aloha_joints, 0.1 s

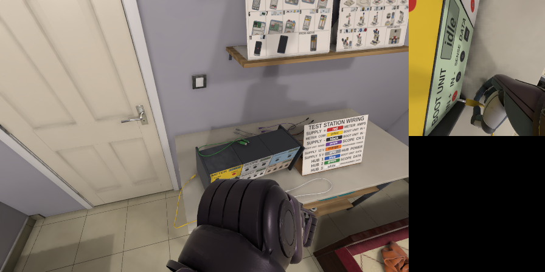R joints -34 26 18 66 88 -24 91, 192 -437 837, 91 14 -39, -35 -25 -90, 1, tips 9 28 91, 17 44 91, 6 38 52, -8 37 47, -18 35 43. Torso joints 921. Base. Head -65 44. Camera 83 -78 1645, 30 -65 -70, -91 -42 0
[-0.601, 0.449, 0.308, 1.144, 1.540, -0.423, 1.595, 0.01, 0.009, 0.028, 0.091, 0.017, 0.044, 0.091, 0.006, 0.038, 0.052, -0.008, 0.037, 0.047, -0.018, 0.035, 0.043, 0.921, 0.000, 0.000, 0.000, -1.135, 0.777]

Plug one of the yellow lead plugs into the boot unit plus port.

[-0.613, 0.468, 0.277, 1.165, 1.489, -0.425, 1.704, 0.00, 0.013, 0.036, 0.088, 0.018, 0.036, 0.084, 0.006, 0.038, 0.052, -0.009, 0.036, 0.046, -0.018, 0.034, 0.043, 0.921, 0.000, 0.000, 0.000, -1.134, 0.776]
